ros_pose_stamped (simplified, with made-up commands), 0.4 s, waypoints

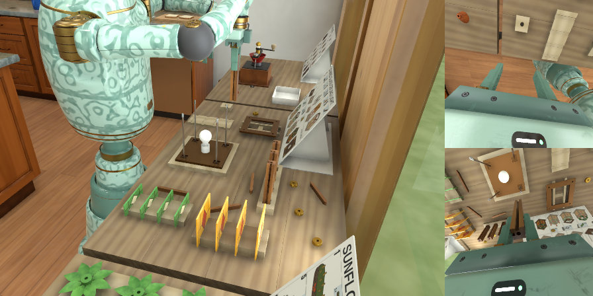R 449 -9 1140, 0 0 -100, 17 99 0, 22. L 304 401 1042, 2 1 -100, -24 -97 -1, 64. Base. Camera 502 -1088 1468, -7 86 -51, 99 10 3
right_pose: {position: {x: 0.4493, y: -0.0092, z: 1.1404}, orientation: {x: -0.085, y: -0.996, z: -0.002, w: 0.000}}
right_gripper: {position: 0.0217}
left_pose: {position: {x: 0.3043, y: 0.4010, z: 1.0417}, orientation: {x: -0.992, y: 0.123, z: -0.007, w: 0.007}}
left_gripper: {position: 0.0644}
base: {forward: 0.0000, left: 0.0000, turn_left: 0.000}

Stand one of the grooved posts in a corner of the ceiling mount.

right_pose: {position: {x: 0.4220, y: 0.0095, z: 1.1292}, orientation: {x: -0.085, y: -0.996, z: -0.001, w: 0.002}}
right_gripper: {position: 0.0001}
left_pose: {position: {x: 0.3048, y: 0.4010, z: 1.0413}, orientation: {x: -0.992, y: 0.123, z: -0.007, w: 0.008}}
base: {forward: 0.0002, left: -0.0005, turn_left: 0.001}
